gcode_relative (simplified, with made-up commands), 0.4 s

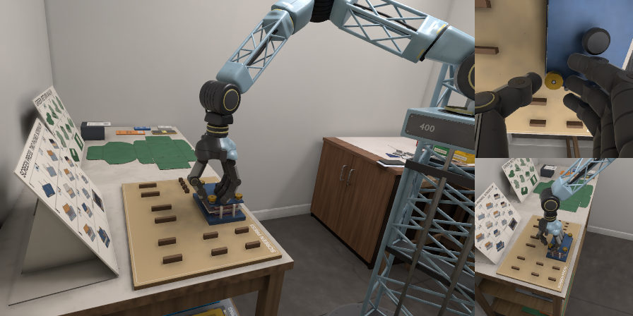R 606 -399 98, 0 0 -100, -98 21 0, 31, tips 0 -28 176, 30 26 178, 0 26 178, -30 25 178. Camera 1022 240 472, -58 -75 -32, -81 58 9

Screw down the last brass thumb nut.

G91 G1 X0.1 Y-0.1 Z-3.1 A0.0 B0.3 C5.9 S30.8
